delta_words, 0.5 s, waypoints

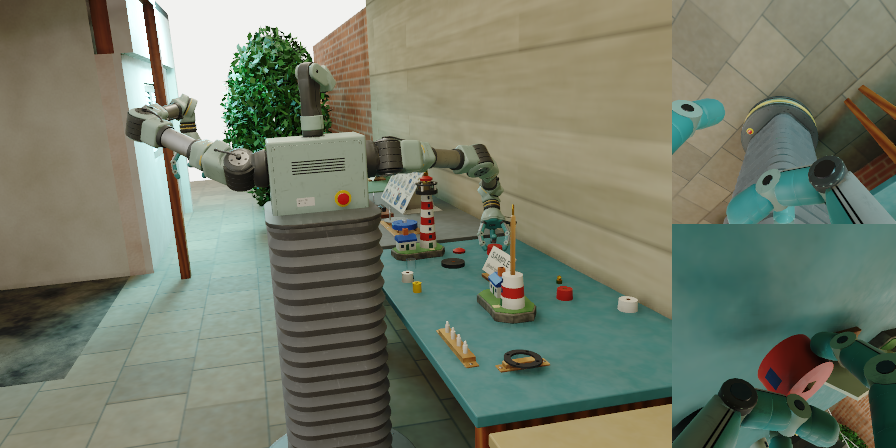R 528 584 1903, -12 77 -63, -14 -64 -75, 47, tips 0 27 108, 31 13 150, -31 14 150. L -534 256 1993, 0 100 -1, 15 1 99, 77, tips 0 -27 104, 49 -28 147, -49 -28 146. Base. Camera 643, -2 23 97, 100 7 0

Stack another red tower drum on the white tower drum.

R left 44 up 112 away 26 ccw 22 close 15t500500500i487498497m513497497 L left 1 near 1 tipaway 0 close 1t500500503i500500500m500500500 B501500500
